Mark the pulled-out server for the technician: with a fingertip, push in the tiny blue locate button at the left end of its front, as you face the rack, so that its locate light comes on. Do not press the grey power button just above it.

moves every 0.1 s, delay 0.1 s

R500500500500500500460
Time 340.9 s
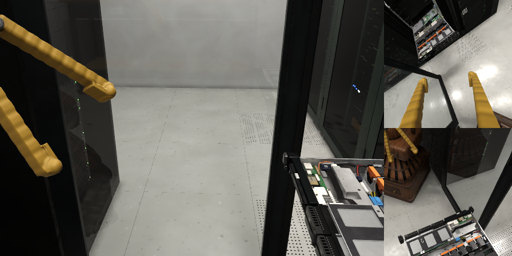C525 R458558375559580510467536413140

R505503503499500501460
R512508508498499502460
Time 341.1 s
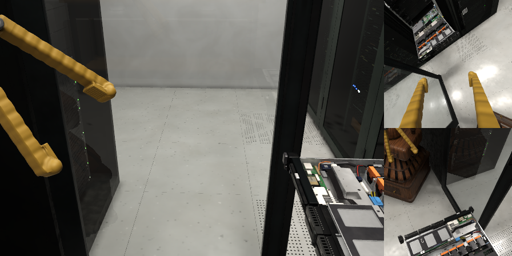C525 R458558375559580510466536413140

R520513513496498504500
R526517518494498505460
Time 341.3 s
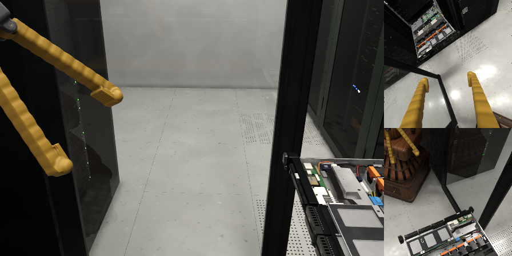C525 R461560377557581509466533412130

R530520522493499504460
R531522524492499502460
